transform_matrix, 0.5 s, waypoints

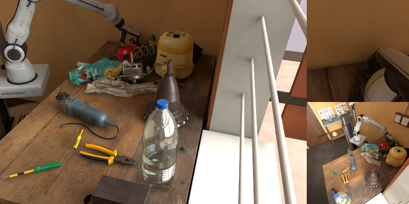R 723 121 758, -1 -1 -100, 94 33 -1, 5, tips 24 47 155, 25 85 156, 9 62 105, -14 57 94, -30 56 84. Base. Camera 589 -1586 1511, 14 81 -56, 99 -15 3
matrix: -0.332 0.943 -0.008 0.723 0.943 0.332 -0.006 0.121 -0.003 -0.009 -1.000 0.758; gripper: 0.005; thumb: 0.024 0.047 0.155; index: 0.025 0.085 0.156; middle: 0.009 0.062 0.105; ring: -0.014 0.057 0.094; little: -0.030 0.056 0.084
base: 0.000 0.000 0.000

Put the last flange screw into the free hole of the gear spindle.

matrix: -0.332 0.943 -0.011 0.722 0.943 0.332 -0.008 0.121 -0.004 -0.013 -1.000 0.758; gripper: 0.000; thumb: 0.024 0.052 0.155; index: 0.025 0.081 0.157; middle: 0.008 0.062 0.105
